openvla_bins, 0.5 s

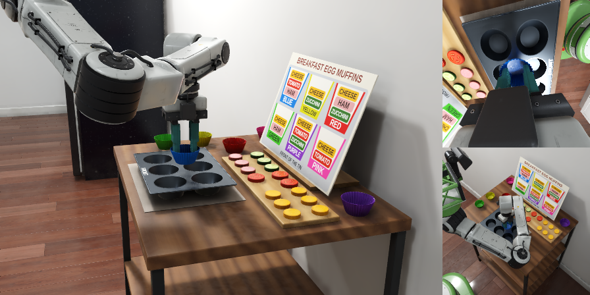R -84 2 1132, -1 95 30, -96 8 -28, 30. Base. Camera 442, 0 -95 -31

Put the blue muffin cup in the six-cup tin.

129 109 207 128 128 128 87 128 128 128
